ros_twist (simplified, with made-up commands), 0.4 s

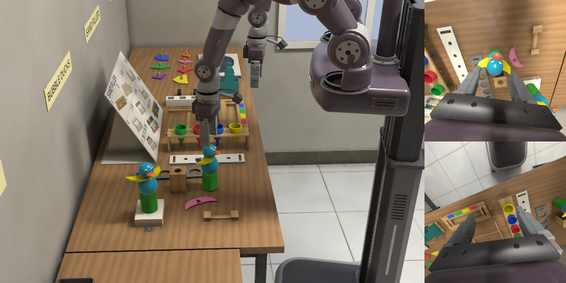R 334 -172 252, 0 0 -100, 0 100 0, 88. L 444 148 187, 0 0 -100, 13 99 0, 63. Base. Camera 177 1563 963, 16 -86 -48, -99 -17 -1

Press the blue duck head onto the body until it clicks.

right_twist: {linear: {x: 0.000, y: 0.000, z: 0.000}, angular: {x: 0.00, y: 0.00, z: 0.00}}
right_gripper: {position: 0.088}
left_twist: {linear: {x: 0.002, y: -0.001, z: 0.110}, angular: {x: 0.00, y: 0.00, z: 0.00}}
left_gripper: {position: 0.063}
cmd_vel: {linear: {x: 0.000, y: 0.000}, angular: {z: 0.000}}
